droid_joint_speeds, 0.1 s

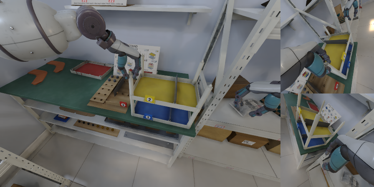R joints -23 75 58 127 87 -66 1, 514 -467 230, 1 0 -100, 91 41 0, 34, tips 22 30 154, 29 85 155, 6 85 154. L joints 126 47 -89 113 95 -57 6, 663 38 309, 1 0 -100, -48 87 -1, 10, tips 21 -41 152, 33 -72 154, 8 -71 154. Torso joints 450. Base. Head -1 42. Camera 214 -2 594, 74 -1 -67, -2 -100 0

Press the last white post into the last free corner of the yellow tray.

[0.00, 0.02, -0.01, -0.02, 0.00, 0.02, 0.00, 0.71, 0.000, 0.000, 0.000, 0.000, 0.000, 0.000, 0.000, 0.000, 0.000, -0.08, 0.00, -0.03, 0.00, -0.08, 0.05, 0.00, 1.00, 0.005, -0.029, -0.010, 0.000, 0.012, -0.001, -0.004, 0.011, -0.006, -0.001, 0.000, 0.000, 0.00, 0.00, 0.00]
